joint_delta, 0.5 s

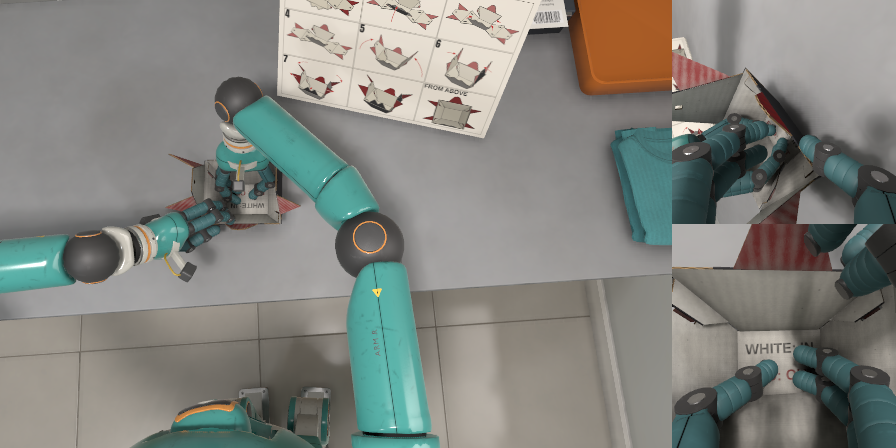R joints 105 24 -77 47 108 -94 -47, 541 -2 840, -36 11 -93, -1 99 12, 12, tips 0 -14 144, 12 16 147, -12 15 145. L joints 102 70 -86 128 61 -38 43, 471 35 896, 36 -57 -74, -47 58 -67, 27, tips 0 22 146, 12 -21 147, -12 -22 147. Torso joints 417. Base. Camera 279 -168 1772, 21 0 -98, -1 -100 0

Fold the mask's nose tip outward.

R494494495491495505496504t500497502i500500500m500501502 L529463470511424442399499t500500500i500500500m500500500 B500500500
